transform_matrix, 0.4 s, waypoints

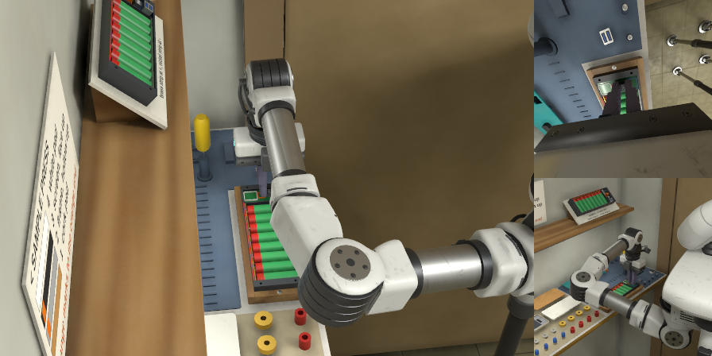R 567 -340 40, 0 0 -100, -98 21 0, 10. Camera 899 635 1021, -23 -69 -68, -95 32 0
matrix: -0.206 -0.979 -0.003 0.567 -0.979 0.206 0.000 -0.340 0.001 0.003 -1.000 0.040; gripper: 0.010

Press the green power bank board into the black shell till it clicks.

matrix: -0.206 -0.979 -0.004 0.567 -0.979 0.206 -0.001 -0.340 0.001 0.003 -1.000 0.037; gripper: 0.000
